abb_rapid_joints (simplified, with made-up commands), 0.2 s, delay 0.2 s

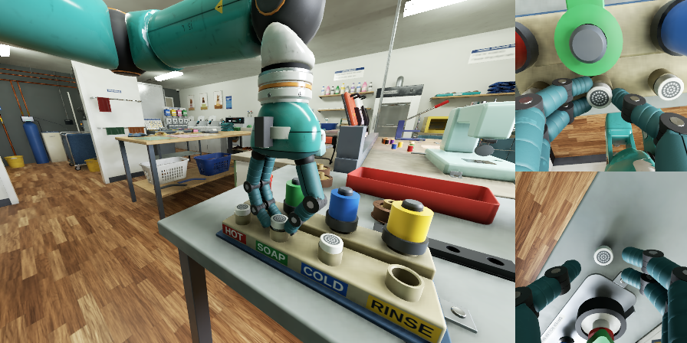R joints 119 63 -114 117 107 -60 17, 399 -177 68, 1 0 -100, 66 75 1, 40, tips 0 -29 146, 12 28 147, -12 28 146. L joints 80 72 -68 131 -88 85 -12, 338 199 60, 0 -1 -100, 3 -100 1, 16, tips 0 17 145, 12 -16 146, -12 -16 146. Torso joints 484. Base. Camera 172 68 187, 66 70 -28, 73 -68 0
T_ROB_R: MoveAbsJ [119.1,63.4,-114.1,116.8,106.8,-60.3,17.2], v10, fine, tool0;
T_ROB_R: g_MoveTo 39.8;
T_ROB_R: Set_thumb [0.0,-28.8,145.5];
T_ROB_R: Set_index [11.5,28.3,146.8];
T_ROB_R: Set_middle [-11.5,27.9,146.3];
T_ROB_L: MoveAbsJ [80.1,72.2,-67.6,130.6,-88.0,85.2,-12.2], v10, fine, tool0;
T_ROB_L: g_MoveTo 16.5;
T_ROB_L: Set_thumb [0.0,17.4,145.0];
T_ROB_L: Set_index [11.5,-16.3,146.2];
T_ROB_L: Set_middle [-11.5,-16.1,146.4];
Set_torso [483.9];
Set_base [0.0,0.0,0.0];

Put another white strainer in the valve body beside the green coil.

T_ROB_R: g_MoveTo 39.9;
T_ROB_R: Set_thumb [0.0,-29.1,145.6];
T_ROB_R: Set_index [11.5,28.2,146.9];
T_ROB_R: Set_middle [-11.5,27.1,146.2];
T_ROB_L: g_MoveTo 15.8;
T_ROB_L: Set_thumb [0.0,17.5,145.1];
T_ROB_L: Set_index [11.5,-17.2,146.7];
T_ROB_L: Set_middle [-11.5,-17.0,146.9];
Set_base [0.0,-0.1,0.0];
